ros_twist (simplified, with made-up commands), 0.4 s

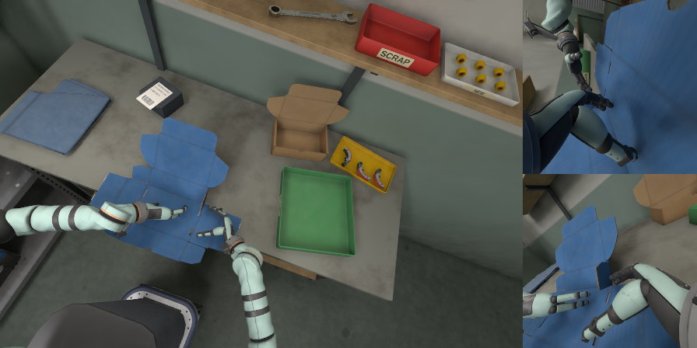R 505 -124 905, -8 94 -32, 98 2 -18, 81, tips 13 -11 103, 18 89 104, 4 90 105. L 518 14 869, 61 8 -79, -15 99 -2, 79, tips 16 6 102, 22 -80 106, 4 -89 105. Base. Camera 329 -245 1757, 43 0 -90, 32 -94 15

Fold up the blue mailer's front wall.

right_twist: {linear: {x: -0.076, y: 0.023, z: 0.013}, angular: {x: -0.10, y: -0.69, z: 0.04}}
right_gripper: {position: 0.081}
right_thumb: {thumb_x: 0.000, thumb_y: 0.000, thumb_z: 0.000}
right_index: {index_x: 0.000, index_y: 0.000, index_z: 0.000}
right_middle: {middle_x: 0.000, middle_y: 0.000, middle_z: 0.000}
left_twist: {linear: {x: 0.003, y: 0.020, z: 0.018}, angular: {x: -0.13, y: 0.64, z: 0.08}}
left_gripper: {position: 0.081}
left_thumb: {thumb_x: -0.010, thumb_y: 0.009, thumb_z: 0.002}
left_index: {index_x: -0.013, index_y: -0.038, index_z: -0.007}
left_middle: {middle_x: 0.000, middle_y: 0.000, middle_z: 0.000}
cmd_vel: {linear: {x: 0.000, y: 0.000}, angular: {z: 0.000}}
